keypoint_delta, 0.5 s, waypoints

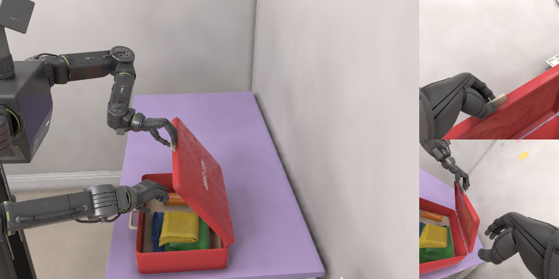R -146 720 892, 27 90 35, 56 -44 70, 29, tips 12 19 104, 18 60 105, 3 61 105, -11 61 102, -23 62 92. L -122 731 1222, 60 76 -26, -79 61 -4, 2, tips 13 -31 104, 18 -46 105, 3 -46 105, -11 -46 103, -23 -44 92. Base. Camera 1097, 0 51 86, 100 0 0

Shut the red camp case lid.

R500500500497502498502498504t500500500i500500500m500500500r500500500l500499500 L478514498510494505502499504t500492497i500504498m501502499r501503499l500500500 B500500500
